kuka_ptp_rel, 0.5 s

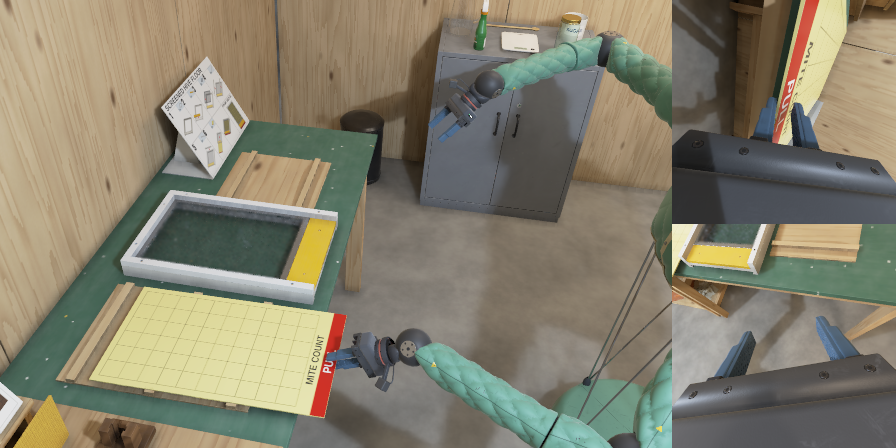R joints 85 74 -88 118 -113 45 28, 782 -376 256, 65 29 -70, 41 -91 0, 80. L joints 29 43 -34 92 11 -41 -46, 955 407 27, 90 2 -44, 44 1 90, 21. Torso joints 712. Base. Camera 777 1387 1244, 14 -77 -62, -98 -19 2

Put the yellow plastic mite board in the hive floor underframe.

R: PTP_REL {A1 -0.02, A2 -0.03, A3 -0.01, A4 -0.05, A5 0.00, A6 -0.03, A7 -0.01}
L: PTP_REL {A1 -6.79, A2 -9.04, A3 11.08, A4 -4.28, A5 -22.35, A6 16.17, A7 6.72}
